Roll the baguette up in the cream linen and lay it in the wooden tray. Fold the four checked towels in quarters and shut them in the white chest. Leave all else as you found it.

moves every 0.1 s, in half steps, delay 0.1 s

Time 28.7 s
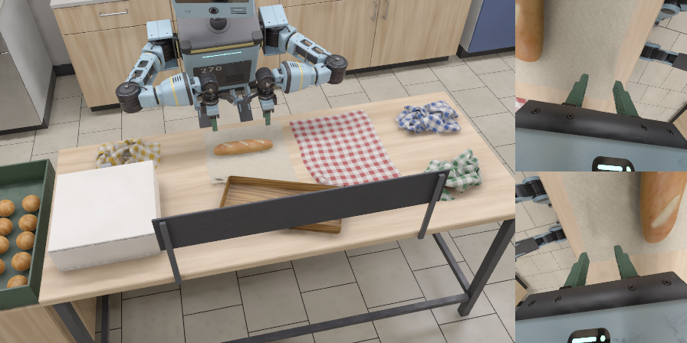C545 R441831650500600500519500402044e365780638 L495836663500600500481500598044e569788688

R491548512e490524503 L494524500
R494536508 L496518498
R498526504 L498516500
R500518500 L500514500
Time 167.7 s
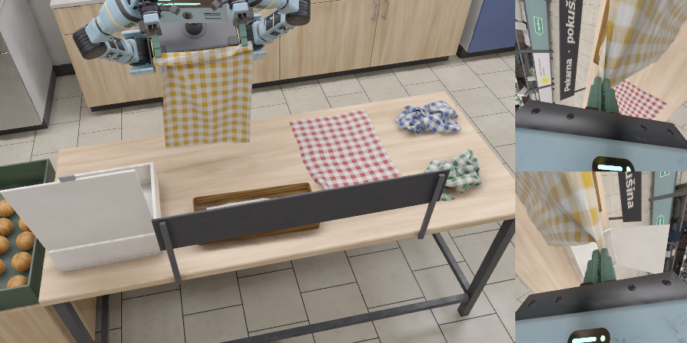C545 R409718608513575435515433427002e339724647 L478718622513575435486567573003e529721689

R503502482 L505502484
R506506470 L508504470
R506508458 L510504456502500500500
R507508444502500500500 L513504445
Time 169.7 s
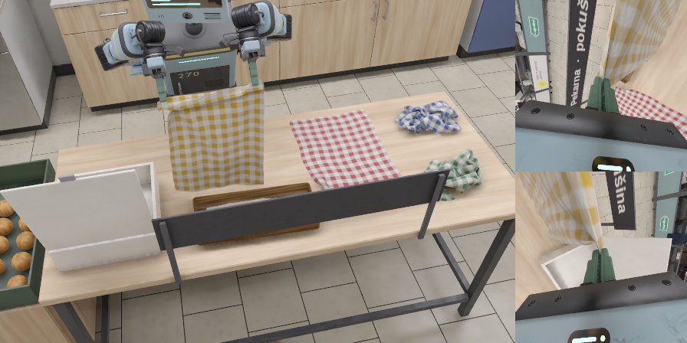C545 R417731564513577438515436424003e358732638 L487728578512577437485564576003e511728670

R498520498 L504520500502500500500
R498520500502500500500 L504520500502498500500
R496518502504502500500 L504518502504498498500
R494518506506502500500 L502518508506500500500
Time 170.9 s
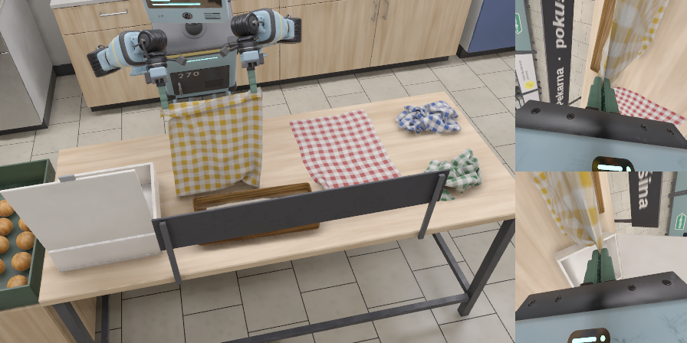C545 R415745573511583445516444419003e350738636 L485741586510583445484556582003e520733672

R490532536510500503500 L496532536508500500500
R490532538510500503500 L496532538508500500500
R490534540510500503500 L496534540510500503500
R490536540510502503500 L496536542510498503500e523508511
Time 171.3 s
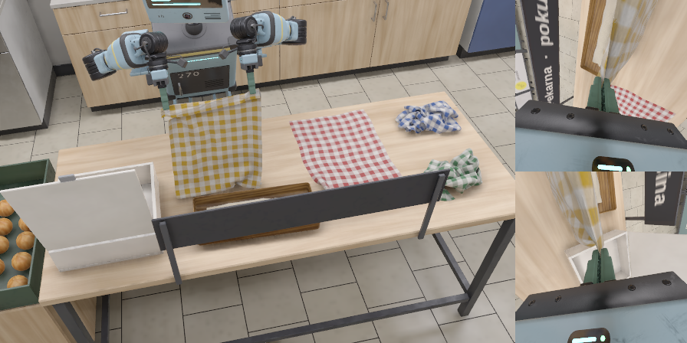C545 R414751580510586451517450415003e345741635 L484748594510586450484551585003e525735673

R490538540510502503500 L496536542510498501500e523506513
R490538542508500502500 L494536542508500500500
R488538543508500500500 L494538544510500501500
R490538542510500503500 L494540544510500501500
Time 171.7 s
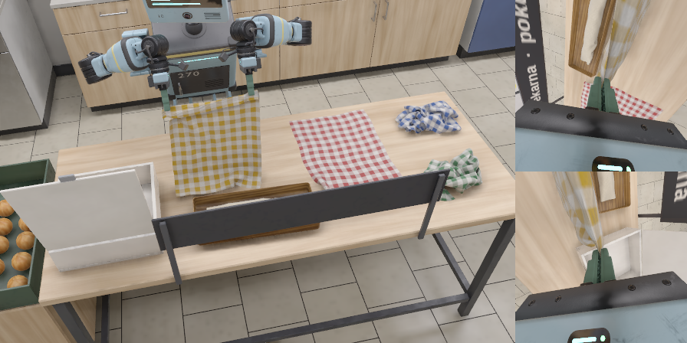C545 R412759589509589456517455413003e340744635 L482755602508589455483545587003e531738676

R490538542510500503500 L494538544510500501500
R490540542510502503500e480510503 L494538544510500501500
R490538542510502503500e475498509 L494538542508498500500
R490536544510500503500e475494511 L494538542508498500500
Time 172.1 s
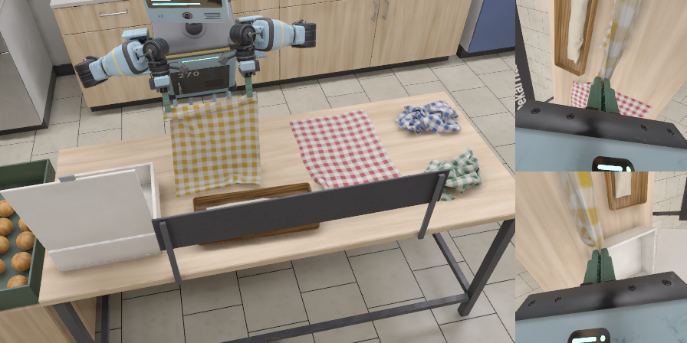C545 R410767597508592461518460410003e336748635 L481764611507592461483539590003e535741677

R490536544510500503500e475500509 L494536542510500501500
R490538542508500502500 L494536544510500501500
R490538542508500502500 L494538544508500500500
R490542545510500503500 L494540546508500502500
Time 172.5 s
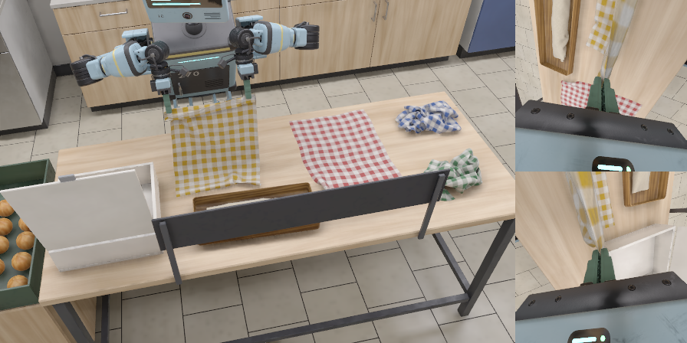C545 R408775606507594466518466408003e331748636 L479772620507594467482534592003e538744678

R489544547508500502500 L493542548508500502500e517510513
R487544549508502502500 L491544552508500500500
R487546551508502502500 L491546552508500500500
R489546551508500502500 L491546550508498500500
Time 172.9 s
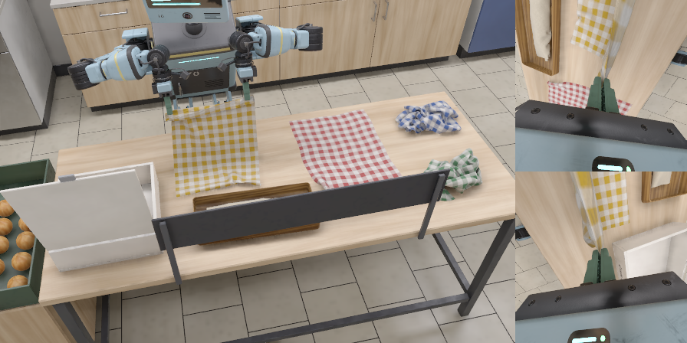C545 R406784616506596471518471406002e328752636 L477781630505596471482529594003e542747681

R489546549508500502500 L491544550510498501500
R489544547508500502500 L491542550510500501500
R490540545510500503500e486508503 L493542548508500500500
R490536542510500503500e488506503 L494536542508500500500
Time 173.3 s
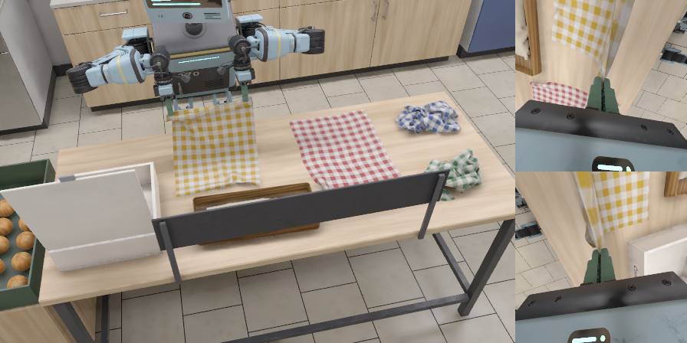C545 R405794626505597476519476405002e325756636 L475790640505597477481524595003e544751681

R492532538508500500500e494516500 L494532538508500500500
R492528534508500502500e498514498 L494528534508500500500
R492524528508500502500 L496524528508500500500
R495516520508500502500 L499518520508500502500
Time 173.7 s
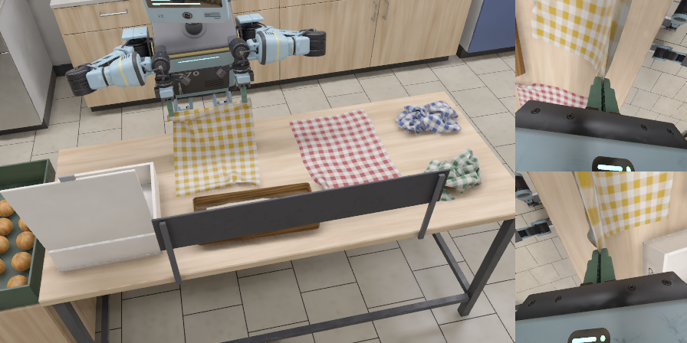C545 R403800634504598482519481404002e324758636 L474797648504598482481519596003e545753682

R495510512506500502500 L499508512506500502500
L500504508504500500500
R498502504502500500500
hold
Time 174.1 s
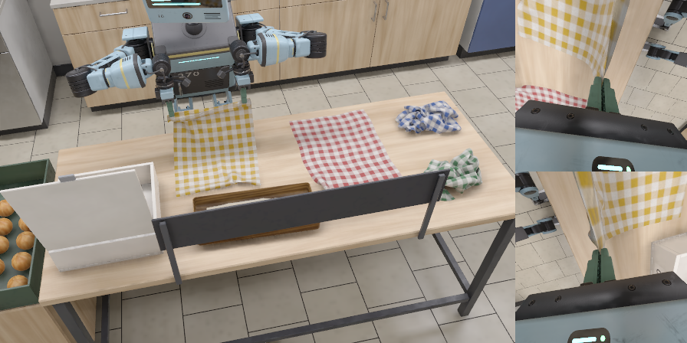C545 R402803637503599485519485403002e324759636 L473799651502599486481515597003e546755682

hold
hold
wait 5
R495498512504500502500 L499498514504500500500
R493498526508500502500 L496496528508500500500
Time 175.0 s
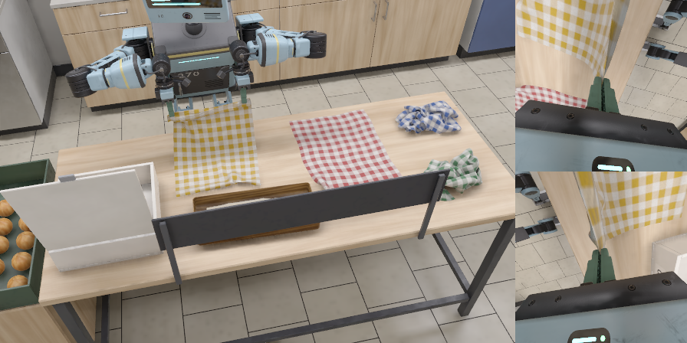C545 R402803637503599486519486403002e324759636 L473800651502599486481514597003e546755682

R492496540510500503500 L494496540510500501500
R489494549510500503500 L491496548510500501500e504488506
R490494545510500503500 L492496546510500501500
R490496536510500503500 L494496536510500501500
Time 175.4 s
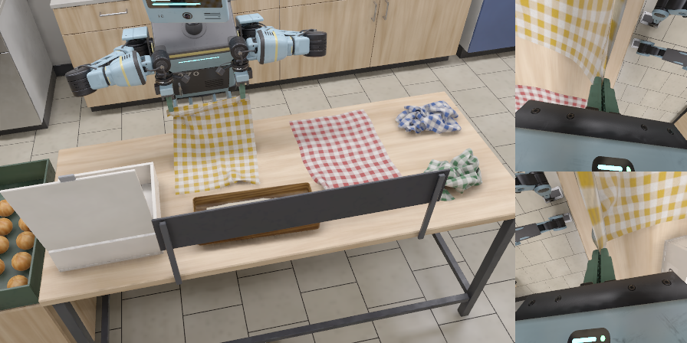C545 R401802645502600492519492402002e324759637 L472799658502600492481508598003e546753682

R495498518 L499498520
R498500506
hold
hold
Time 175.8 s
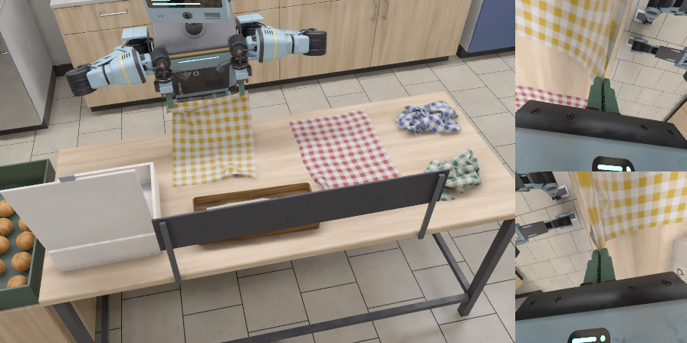C545 R400802649501600496519496402002e323758637 L471798663501600496481504598003e546753683

hold
hold
hold
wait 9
R498500494 L500500494
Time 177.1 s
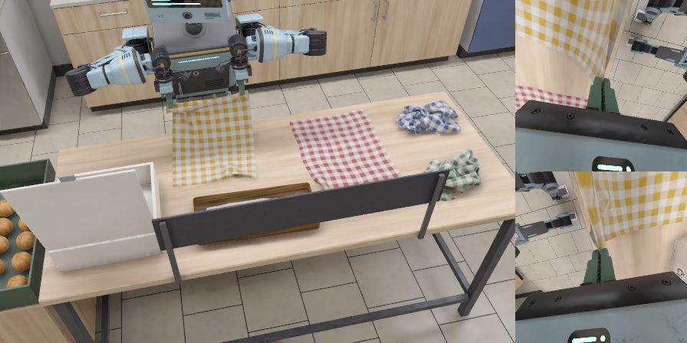C545 R400802649501600496519496402002e323758637 L471798663501600496481504598003e546753683

R499498488 L501500486
R501498480 L503500474
R502498472 L506498462500500500500
R502500466 L506500454
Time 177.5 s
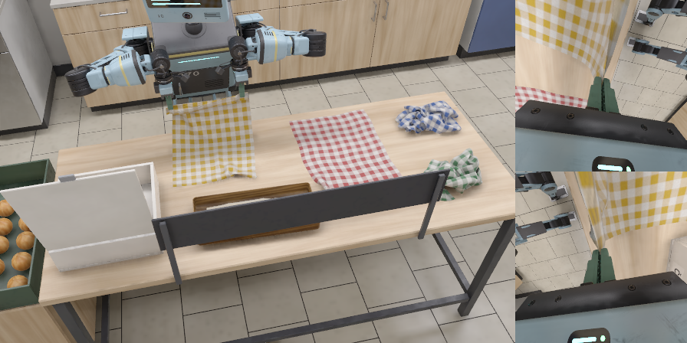C545 R400802646501600496519496402002e323759637 L471798659501600496481504598003e545753682

R502500462 L505500452
R502498462 L505500452
R502498462e500498500 L506500454e492500492
R502500462 L506502454500500500500e492500492
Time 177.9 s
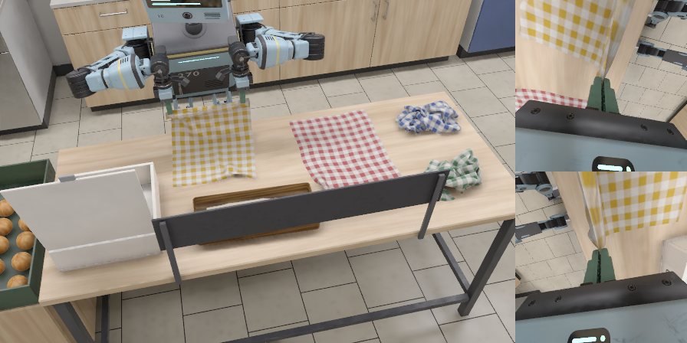C545 R401801639501600497519496402002e323760636 L472798650501600496481504598003e544755679

R504502462 L506502456e491502489
R504506460 L506506456e489504487
R502510458 L506510456
R502512458 L506512456
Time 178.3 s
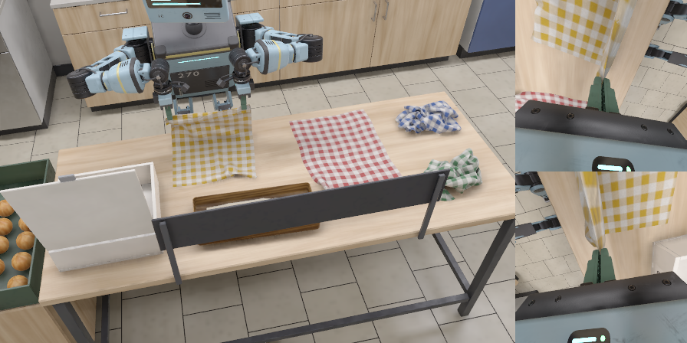C545 R402802630501600497519497402002e324760636 L473799639501600497481503598003e542755677

R504512460 L506514456
R504514460 L506516456
R504514462 L506516460
R502516464500502500500 L506518462
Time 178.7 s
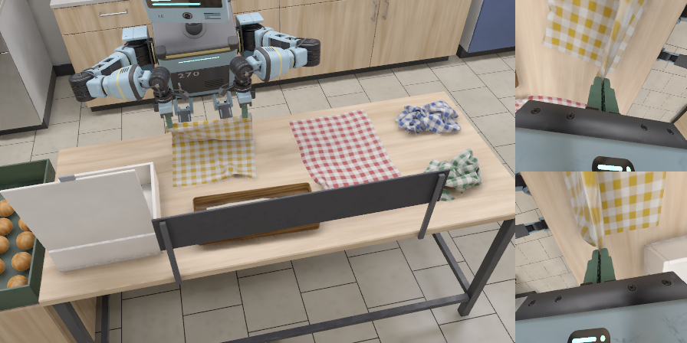C545 R402805622501600497519497402002e326763635 L474802631501600497481503598003e539758674

R502518466 L506520462502502500500
R504524468500502500500 L504524462
R504528468502504500500 L504528464502502500500
R502528470 L506530466500504500500e489508487
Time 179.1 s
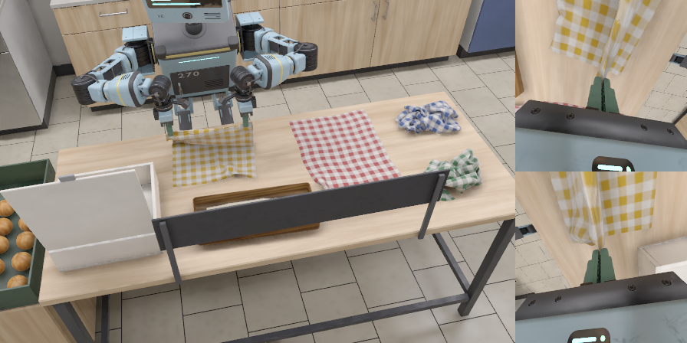C545 R403810614501600497518497402002e327765634 L475807621500600498482502598003e536761671

R502530470502502500500 L506532466500504500500
R502532470500504500500 L504532468502502498500
R502534472502504502500 L504534470502502498500
R501532474e512508495 L504534470502504500500
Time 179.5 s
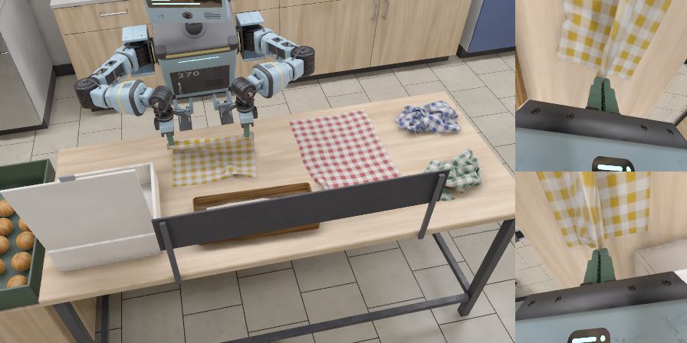C545 R404816607501600499515499401002e329769633 L475814615500600499484501599003e534764668

R503532476502502500500e508508496 L506534472
R501530478500504500500 L505532476500502500500
R501530480 L503532478
R501532480 L503534476500502498500
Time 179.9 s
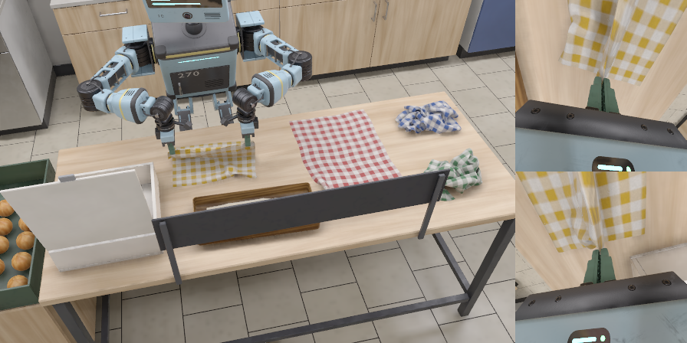C545 R404823602500600500514500401002e331771632 L476821609500600500486500599003e531768666

R501534478500502500500 L505536478
R501534480 L503536478500502500500
R501532482500502500500 L505536480
R501530484498502500500 L505534482
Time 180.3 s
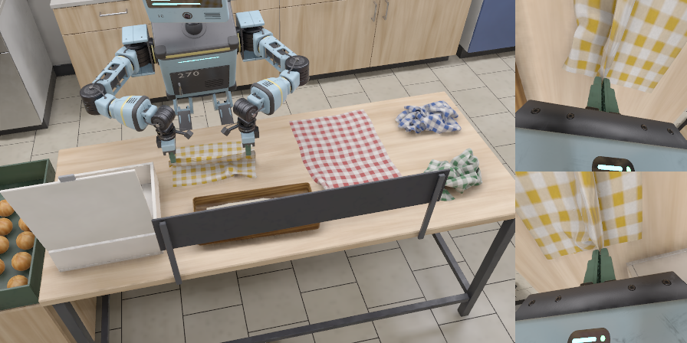C545 R405830598500600500513500401002e333775631 L477829604500600500488500599003e528772663

R501530486498502500500 L503532484498502498500
R501528490500504500500 L503530488e492508496
R500524494 L504526492500502500500e494506496
R500522496 L504524494
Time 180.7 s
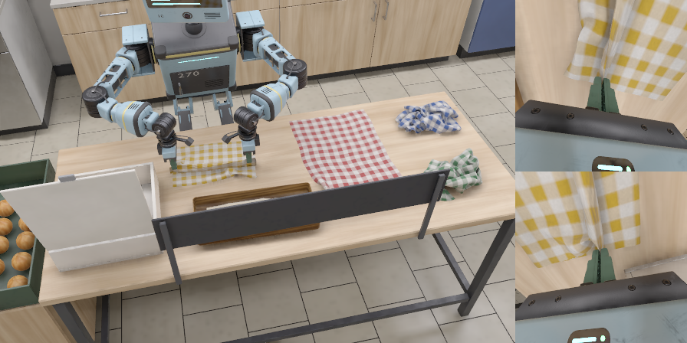C545 R405836596501600500511500401002e335778630 L477836601500600500489500599003e526775662

R498522496 L502524496
R498518498 L502520498
R498514500 L502516498
hold
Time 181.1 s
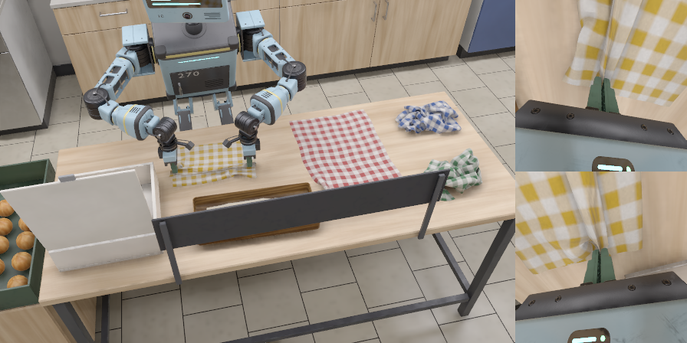C545 R405840595501600500511500401002e335780630 L477840600500600500489500599003e525777662

hold
hold
hold
R498504496500500502511 L504500496500500498511
R500504492500500502524 L504500492500500498523
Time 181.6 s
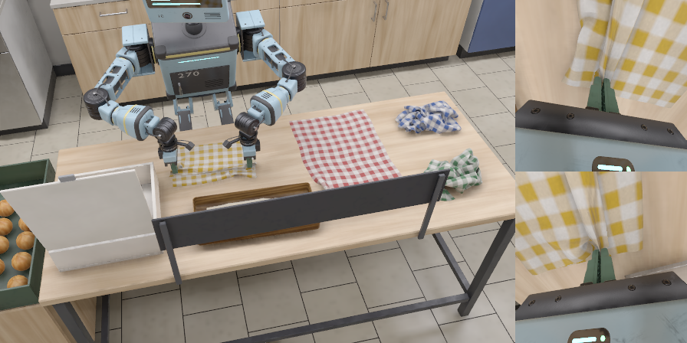C545 R405841595501600500511500401002e335781630 L477841600500600500489500599004e525778662

R503502488 L501500486
R503498484500500500514 L499498482500500500511
R503498482e510492497 L501498482
R503498480500500500510 L501498484500500500510
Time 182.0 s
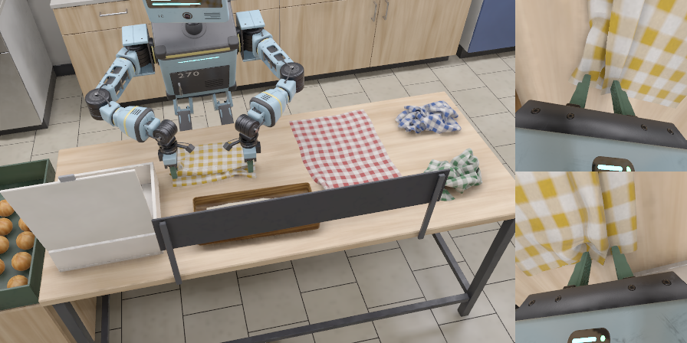C545 R405841592500600500511500401036e337781630 L478841598500600500489500599036e523778661

R503496482 L501498484
R503492484 L503494484
R503486486500502500500 L503486488500502500500
R503478490500504500500 L504478492500504500500
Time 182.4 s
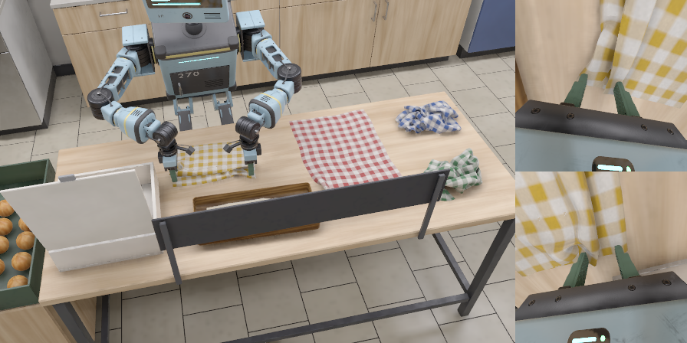C545 R406840588500600500511500401046e339780629 L478840594500600500489500599046e520778659

R502468494500506498500 L506470494500504500500
R500462498500506500500 L510462497500506500500
R494458508500516500500 L516456499500516500500
R489452519500526500500 L524452501500528500500e516472509
